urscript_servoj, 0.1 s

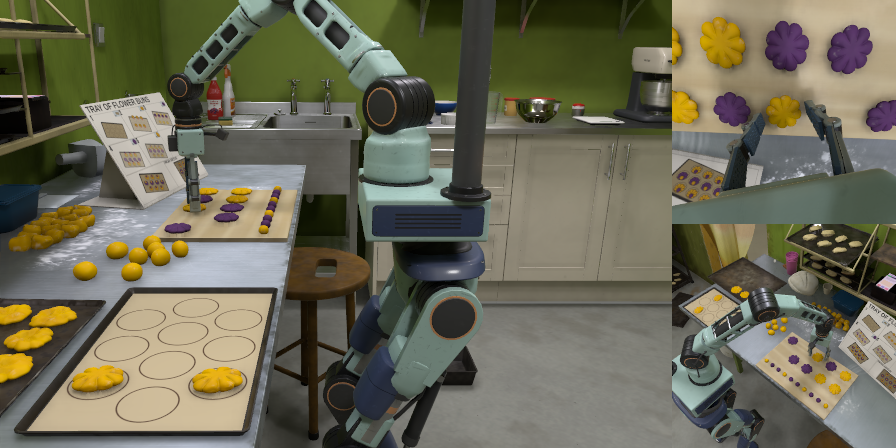R joints 45 47 20 89 -20 48 -35, 506 -284 38, 0 0 -100, -31 95 0, 72. Torso joints 380. Base. Camera 168 1157 419, -1 -96 -29, -100 1 1
servoj([0.7797, 0.8128, 0.3518, 1.5562, -0.3462, 0.8316, -0.6048])
rq_move(122)
set_torso([0.380])
set_base([0.000, 0.000, 0.0000])

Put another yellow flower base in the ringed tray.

servoj([0.7853, 0.8230, 0.3596, 1.5545, -0.3589, 0.8249, -0.5956])
rq_move(175)
set_torso([0.379])
